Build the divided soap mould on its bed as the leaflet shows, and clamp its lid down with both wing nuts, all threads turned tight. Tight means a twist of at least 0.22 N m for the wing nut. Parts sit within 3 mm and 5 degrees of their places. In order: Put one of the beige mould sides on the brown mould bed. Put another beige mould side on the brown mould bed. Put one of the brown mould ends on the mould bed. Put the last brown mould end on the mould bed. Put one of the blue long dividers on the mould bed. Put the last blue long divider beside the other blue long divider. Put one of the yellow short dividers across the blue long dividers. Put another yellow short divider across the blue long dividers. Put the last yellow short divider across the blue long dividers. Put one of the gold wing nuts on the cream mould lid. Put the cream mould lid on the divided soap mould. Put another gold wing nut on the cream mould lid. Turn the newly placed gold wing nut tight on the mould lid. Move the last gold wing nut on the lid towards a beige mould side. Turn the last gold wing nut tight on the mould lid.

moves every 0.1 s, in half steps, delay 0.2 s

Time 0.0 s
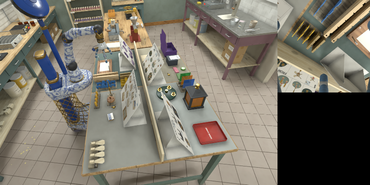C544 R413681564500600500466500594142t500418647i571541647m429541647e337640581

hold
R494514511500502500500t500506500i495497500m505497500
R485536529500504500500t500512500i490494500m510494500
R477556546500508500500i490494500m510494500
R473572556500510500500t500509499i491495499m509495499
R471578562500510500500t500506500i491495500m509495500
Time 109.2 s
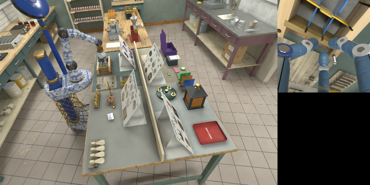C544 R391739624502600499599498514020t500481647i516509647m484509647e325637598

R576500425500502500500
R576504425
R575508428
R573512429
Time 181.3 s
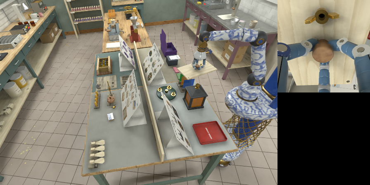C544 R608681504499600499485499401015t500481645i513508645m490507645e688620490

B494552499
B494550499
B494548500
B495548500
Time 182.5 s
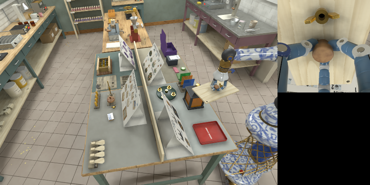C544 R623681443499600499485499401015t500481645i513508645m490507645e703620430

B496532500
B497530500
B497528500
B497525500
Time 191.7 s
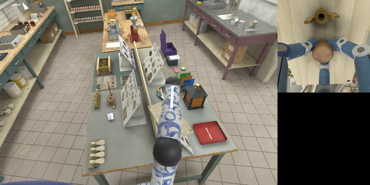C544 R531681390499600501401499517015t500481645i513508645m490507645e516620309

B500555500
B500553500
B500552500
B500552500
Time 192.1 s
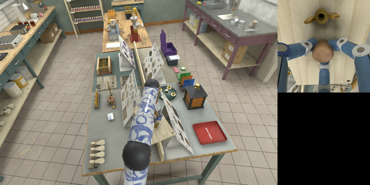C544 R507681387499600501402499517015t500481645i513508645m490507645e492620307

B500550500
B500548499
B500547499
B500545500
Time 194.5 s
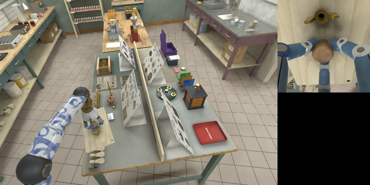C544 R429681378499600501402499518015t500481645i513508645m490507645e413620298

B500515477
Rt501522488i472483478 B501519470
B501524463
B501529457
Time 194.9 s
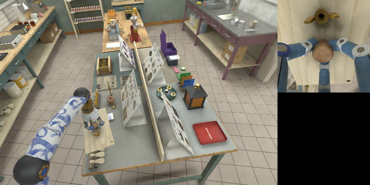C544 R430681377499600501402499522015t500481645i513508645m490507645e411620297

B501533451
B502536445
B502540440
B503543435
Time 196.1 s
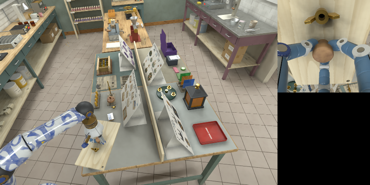C544 R439681354500600501429499570015t500481645i513509645m490507645e381620297

B505557415
B504555417
B504554418
B504554419
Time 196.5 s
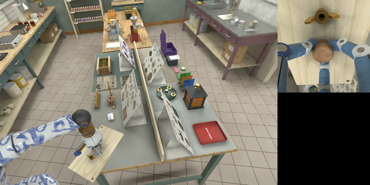C544 R438681344500600501449499586015t500481645i513509645m490507645e368620303

B503552423
B503550425
B503548427
B503545432
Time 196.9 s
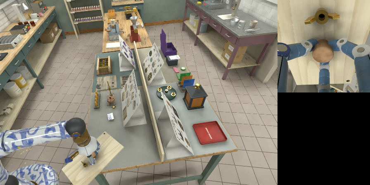C544 R435681334501600501471499596015t500481644i513509645m490507645e357620311

B503541437
B502539441
B501535448
B501531453
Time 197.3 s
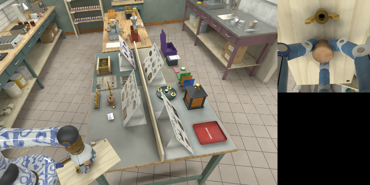C544 R431681325501600501492499600015t500481645i513509645m490507645e350620320

B502526460
B501523465
B500519473
B500514479
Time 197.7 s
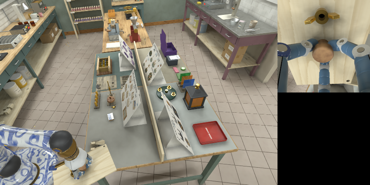C544 R427681320501600501506499600015t500481645i513509645m490507645e346620327

B500509487
B500505493
hold
hold
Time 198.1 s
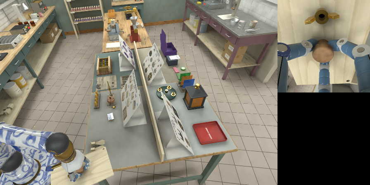C544 R425681319501600501513499599015t500481645i513509645m490507645e345620330

hold
B500501500
B501504500
B501509500
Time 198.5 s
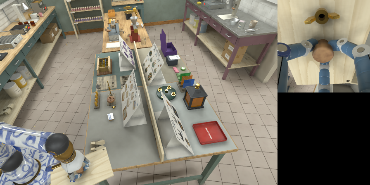C544 R425681318501600501513499599015t500481645i513509645m490507645e344620331

B501513500
B502516500
B503520500
B503525500
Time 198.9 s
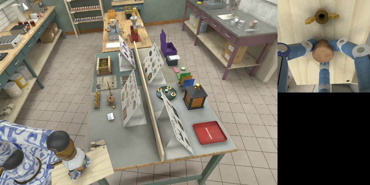C544 R425681322501600501513499599015t500481645i513509645m490507645e344620334

B503529500
B504532500
B504535500
B505539500
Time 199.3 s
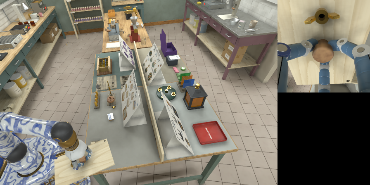C544 R425681332501600501513499599015t500481644i513509645m490507645e344620345

B505542500
B506546499
B506547500
B506550500
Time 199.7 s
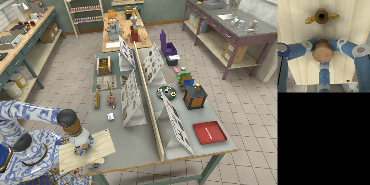C544 R424681349501600501513499599015t500481645i513509645m490507645e344620361

B506553500
B506555500
B507556500
Rt501521488i472482477m524487483 B507558499
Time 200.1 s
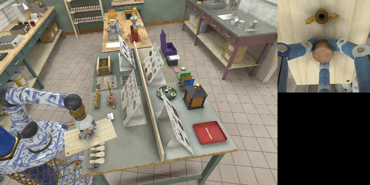C544 R424681371501600501513499599015t500481645i513509645m490507645e343620383

B507560500
B507561500
B508562500
B508562500
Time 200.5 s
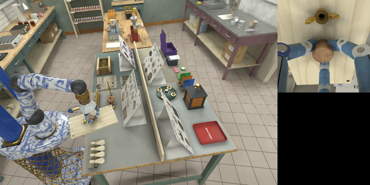C544 R423681396501600501513499599015t500481644i513509645m490508645e342620408

B508563500
B507562500
B507562499
B508562499
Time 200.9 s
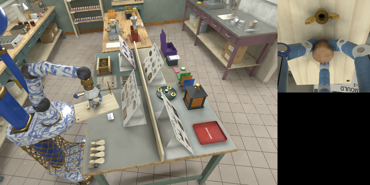C544 R422681423501600501513499599015t500481644i513509645m490508645e342620435

B508560500
B507560500
B506558500
B507557500
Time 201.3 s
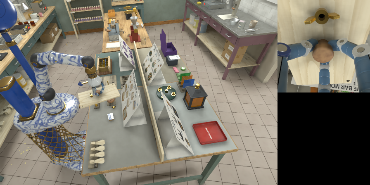C544 R422681450501600501514499599015t500481644i513509645m490508645e341620462

B507554500
B506553500
B506550500
B506548500
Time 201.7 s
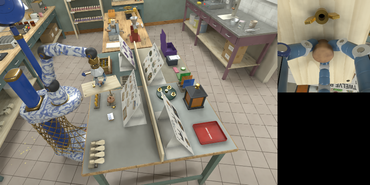C544 R421681474501600501514499599015t500481644i513509645m490508645e340620487

B505545500
B505541500
B505538500
B504536500
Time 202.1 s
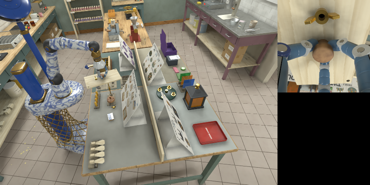C544 R420681496501600501514499599015t500482644i513509645m490508645e339620508

B504532500
B503528500
B503524500
B503520499
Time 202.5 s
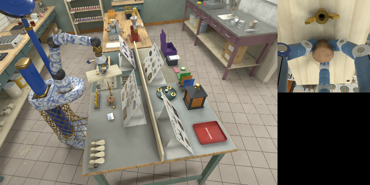C544 R420681511501600501514499599015t500482644i513509645m490508645e339620524

B502516500
B501512500
B501508500
hold
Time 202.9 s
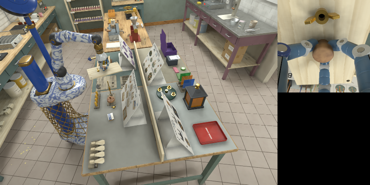C544 R420681520501600501514499599015t500482644i513509645m490508645e339620533

hold
hold
hold
hold
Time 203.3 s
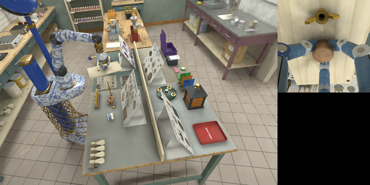C544 R420681522501600501514499599015t500482644i513509645m490508645e339620535

hold
R486510526500512500500
R470522558500524500500
R458528581500534500500
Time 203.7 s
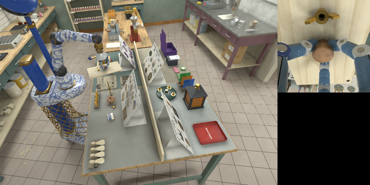C544 R419681522501600501514499599015t500482644i513509645m490508645e339620535

R453532588500538500500
R451536593500540500500
R449536594500540500500
R450536596500542500500
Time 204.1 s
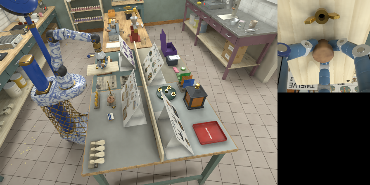C544 R412688537502600500536499593015t500482644i513509645m490508645e330617540

R451538593501542502500
R453536593503540501500
R453536593502540499500
R449536594500540500500
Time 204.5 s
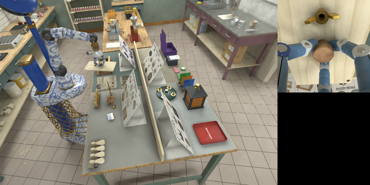C544 R401696558502600499563500578015t500482644i513509645m490508645e322616544

R449536594501540502500
R452536595503542501500
R452538595502542499500
R451538593502540499500
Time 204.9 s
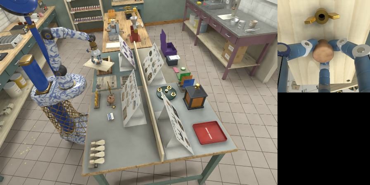C544 R390705578502600498583500556015t500482644i513509645m490508645e320615546

R451536593502540499500
R452536595502542499500
R453538594502542499500
R453538593503540501500
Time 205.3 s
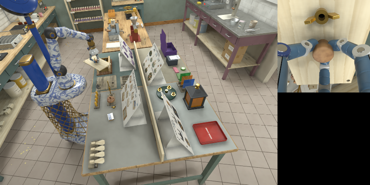C544 R379713598502600497596498528015t500482644i513509645m490508645e324616550

R451538593504540498500
R451536593502540499500
R453536593502540499500t501521489i472481477
R457538588502536499500
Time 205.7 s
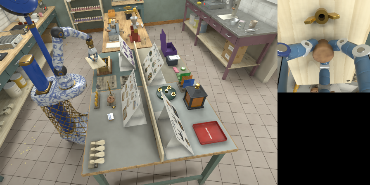C544 R369722618503600497600497497015t500482644i513509645m490508645e333619559

R462536579502534499500
R468534563502528499500e519528551
R475532547504520498500
R488520526502512499500
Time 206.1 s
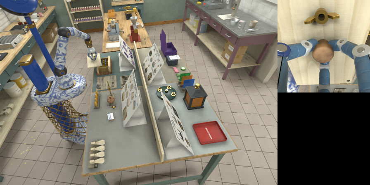C544 R359730637503600496595496470015t500482644i513508645m490508645e339626573

hold
hold
hold
hold
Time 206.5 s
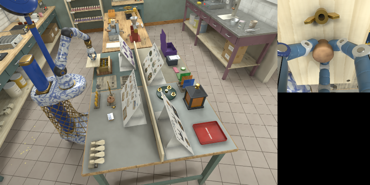C544 R356735644503600496592496460015t500482644i513508645m490508645e341629579

hold
R503498501
hold
hold
hold
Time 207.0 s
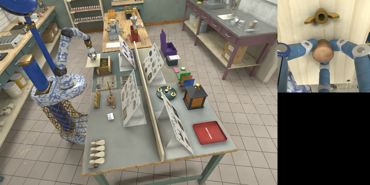C544 R356735644503600496592496460015t500482644i513508645m490508645e341629579

R537500503502500499500
R576500507
R596500508
R596500508
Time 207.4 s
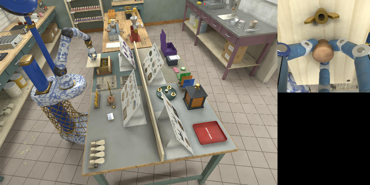C544 R359735644503600497592496460015t500482644i513508645m490508645e342630579

R579504508
R556506507
R530502504
hold
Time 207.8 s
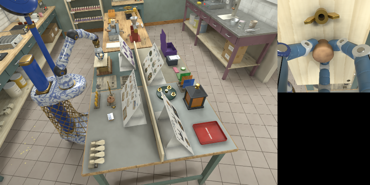C544 R378736646503600497592496460015t500482644i513508645m490508645e351636581

Rt501521489m524486482
hold
hold
hold
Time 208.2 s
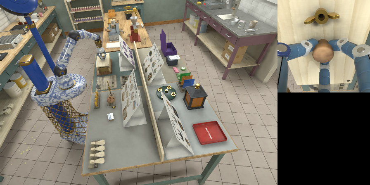C544 R382736646503600497592496460015t500481644i513508645m490508645e353637581

R498502501t501521489
R498504501
R498504501
R500504500
R500506500t501521489
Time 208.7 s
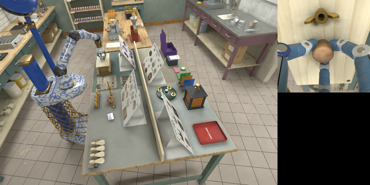C544 R382737647503600497592496460015t500481644i513508645m490508645e353637582

R500506500t501521489
Rt501521489
Rt501521489
R499498498t501521489
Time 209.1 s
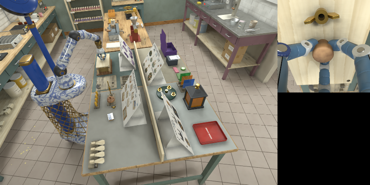C544 R382739647503600497592496460015t500481644i513508645m490508645e353638582

Rt501521489
Rt501521489
R500504500t501521489
R500510500t501521489
R500514500t501521489
R500512500t501521489
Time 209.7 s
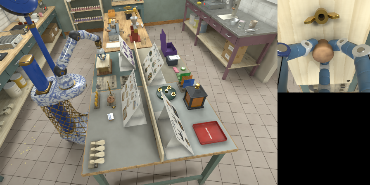C544 R382739647503600497592496460015t500481644i513508645m490508645e353638582

R499508498t501521489
R499506498t501521489
R502502499t501521489
R502500499t501521489i472482477
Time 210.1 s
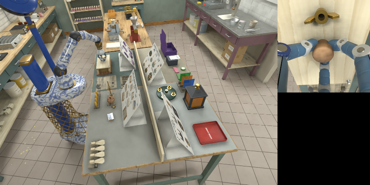C544 R382742647503600497592496460015t500481644i513508645m490508645e354639583

Rt501521489
R501500502t501521489
Rt501521489
R498502501t501520489
R497500499t501521489
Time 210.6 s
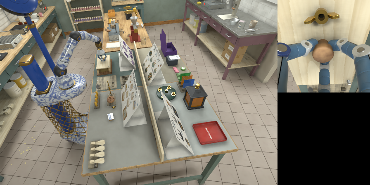C544 R382743647503600497592496460015t500481644i513508645m490508645e354640583

R498498496t501521489
R499498498t501521489
R500500500t501521489
R502502499t501520489
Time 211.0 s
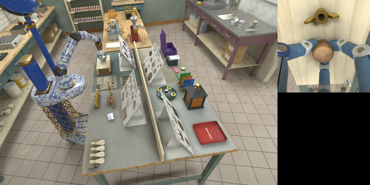C544 R382743647503600497592496460015t500481644i513508645m490508645e354640584

R502504499t501520489
R500502500t501521489i472481476
Rt501521489
Rt501520489i472482477
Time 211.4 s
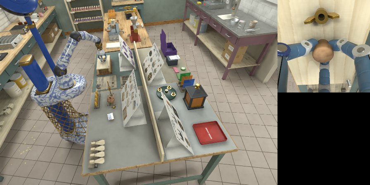C544 R382744647503600497592496460015t500481644i513508645m490508645e354640584

Rt501520489i473482478
R499500498t501516492i478486484m518489487
Rt500505498i492495496m507496497
Rt500499500i501500500m499500500
R500498500i501500500m499501500
R500498500t500498500i501501500m498501500
Rt500498500i501501500
Rt500494500i506503500m494503500
Rt500489501i510505500m488506500
Ri509504501
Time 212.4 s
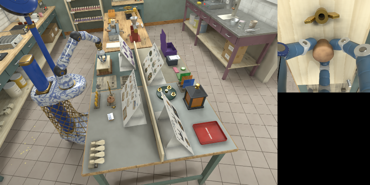C544 R382744647503600497592496460022t500478645i516511646m488509646e354640584

Rt500495502m492503501
Rm496501501
Rt500498501
R500500500t500498501
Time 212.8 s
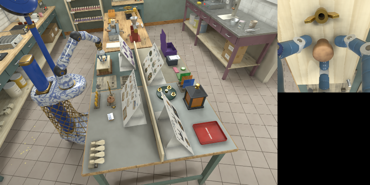C544 R382744647503600497592496460042t500470646i525515646m476514646e354640584

Rt500497501
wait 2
R500474500
R502448495500498500500t500502500i498498500m503498500
R506444466500486500500t500506500i497498500e493468457
R511454433501474502500
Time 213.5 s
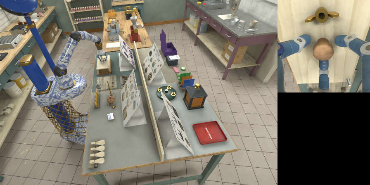C544 R382742647503600497592496460044t500468647i525515647m476514647e354639583

R518460410499468503500t500503499i497498499m503498499
R518462401499464503500t500509496i488493495m511493495
R518464397499460503500t500502500i499500500m499500500
R518464397498460501500i502501501m498502501
